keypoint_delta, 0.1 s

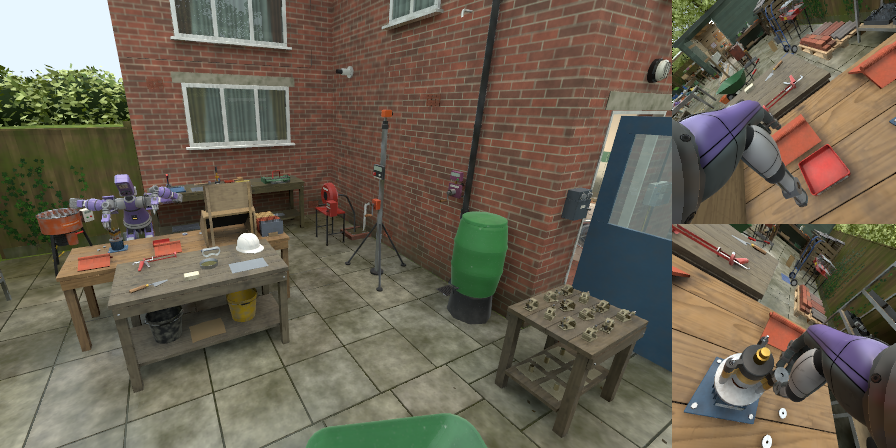R -2152 1122 2920, -1 100 0, 26 0 -97, 19, tips 14 30 124, 23 65 125, 6 63 125, -10 41 57. L -1780 1000 3088, 0 100 0, -41 0 91, 72, tips 15 12 123, 15 -106 124, 6 -44 74, -10 -40 66. Base. Camera 2097, 0 34 94, 100 -1 0

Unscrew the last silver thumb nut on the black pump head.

R501499500487501499514501501t500499500i501501500m500501500r500500501 L501500500t500500500i500500500m500500500r500500500 B500500500
